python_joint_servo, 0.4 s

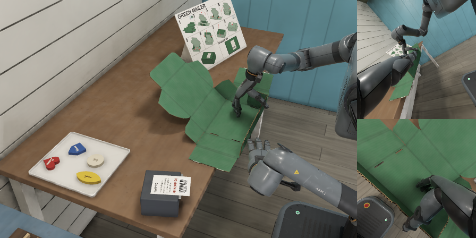R joints 41 38 -47 126 54 -109 70, 423 -45 827, -49 -5 -87, 87 8 -49, 96, tips 17 -11 122, 29 106 123, 6 106 125, -18 107 121. L joints -36 46 37 134 117 -84 -63, 310 307 847, 10 -36 -93, -26 89 -38, 29, tips 59 -102 74, 33 -143 97, 6 -152 102, -22 -143 98. Torso joints 544. Base. Camera 220 1181 1682, 31 -74 -60, -92 -39 1
right.servo_j([0.715, 0.659, -0.825, 2.204, 0.948, -1.904, 1.228])
right.gripper.move(0.096)
right.move_thumb(0.017, -0.011, 0.122)
right.move_index(0.029, 0.106, 0.123)
right.move_middle(0.006, 0.106, 0.125)
right.move_ring(-0.018, 0.107, 0.121)
left.servo_j([-0.620, 0.802, 0.649, 2.343, 2.049, -1.471, -1.098])
left.gripper.move(0.029)
left.move_thumb(0.059, -0.102, 0.074)
left.move_index(0.033, -0.143, 0.097)
left.move_middle(0.006, -0.152, 0.102)
left.move_ring(-0.022, -0.143, 0.098)
torso.move(0.544)
base.move(0.000, 0.000, 0.000)

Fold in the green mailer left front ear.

right.servo_j([0.709, 0.656, -0.829, 2.187, 0.954, -1.895, 1.219])
right.move_thumb(0.018, -0.008, 0.123)
right.move_middle(0.006, 0.120, 0.122)
left.servo_j([-0.618, 0.786, 0.547, 2.356, 1.971, -1.414, -1.118])
left.gripper.move(0.028)
left.move_thumb(0.058, -0.103, 0.074)
left.move_index(0.033, -0.144, 0.095)
left.move_ring(-0.022, -0.145, 0.097)
